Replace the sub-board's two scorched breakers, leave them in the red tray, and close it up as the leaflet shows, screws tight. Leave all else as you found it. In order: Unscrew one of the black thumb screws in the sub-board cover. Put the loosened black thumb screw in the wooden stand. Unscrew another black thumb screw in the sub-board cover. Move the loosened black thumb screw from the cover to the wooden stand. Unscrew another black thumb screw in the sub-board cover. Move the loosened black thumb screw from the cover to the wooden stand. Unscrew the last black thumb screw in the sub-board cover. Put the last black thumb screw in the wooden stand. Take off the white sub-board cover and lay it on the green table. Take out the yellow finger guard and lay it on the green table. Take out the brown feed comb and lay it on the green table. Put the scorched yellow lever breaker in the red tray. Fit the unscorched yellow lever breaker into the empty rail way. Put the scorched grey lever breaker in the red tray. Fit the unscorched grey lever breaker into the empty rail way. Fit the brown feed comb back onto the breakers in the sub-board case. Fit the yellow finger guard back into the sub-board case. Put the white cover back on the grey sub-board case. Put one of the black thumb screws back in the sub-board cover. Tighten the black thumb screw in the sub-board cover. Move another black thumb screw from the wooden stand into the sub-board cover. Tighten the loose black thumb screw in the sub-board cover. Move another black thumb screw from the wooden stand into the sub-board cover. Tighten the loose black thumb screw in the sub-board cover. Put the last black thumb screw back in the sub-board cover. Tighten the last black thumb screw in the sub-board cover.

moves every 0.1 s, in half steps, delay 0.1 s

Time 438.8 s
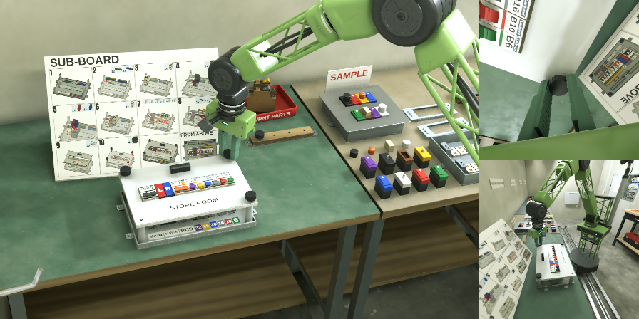C537 R507773605500600500425500566022e586641555

R496498499500578500500
R496498501500578500500
R496498501500580500500
R496498501500580500500
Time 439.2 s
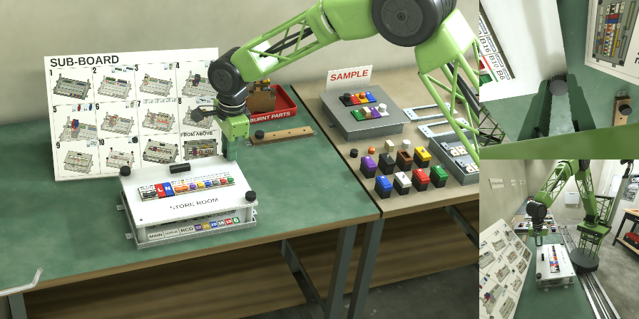C537 R507773604500600500476500597022e586641555

R494498501500578500500
R494498501500578502500
R495498503502580502500
R495498503502580502500
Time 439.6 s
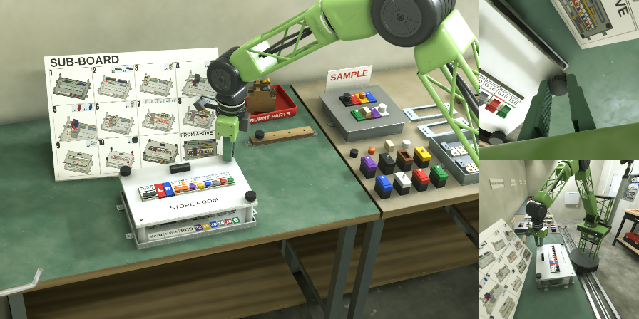C537 R507773604501600500535500594022e585641555

R496498501502580502500
R496498501502582500500
R498498502500582500500
R498500502500582502500
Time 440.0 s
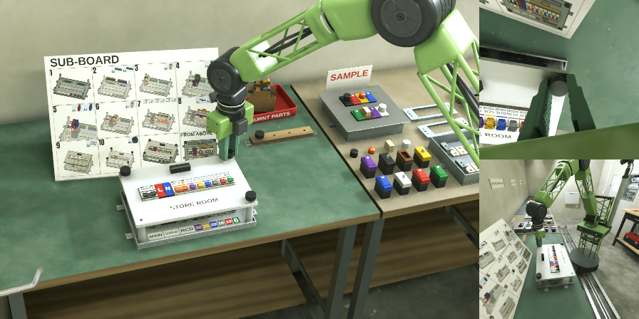C537 R507773604501600500582500558023e585641555

R498500502500560500500
R498500500500526500500
hold
hold
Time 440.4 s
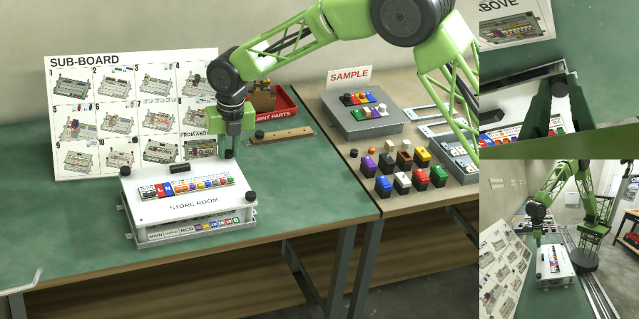C537 R507773605500600500596500527023e585641555

R498500498500534500500
R498500498500568500500
R498500498500580500500
R498500500500582502500
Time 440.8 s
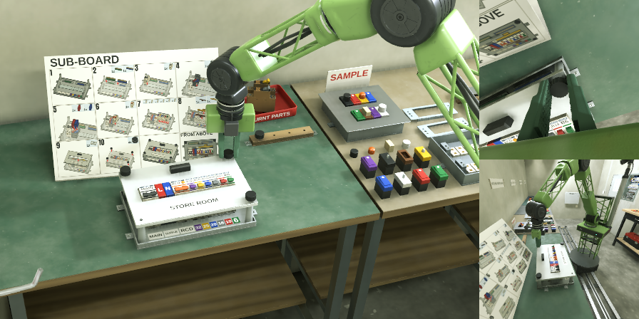C537 R507773605500600500600500496023e585641555

R498500500500582502510
R496500499500562500500
R498500500500528500500
R500500500
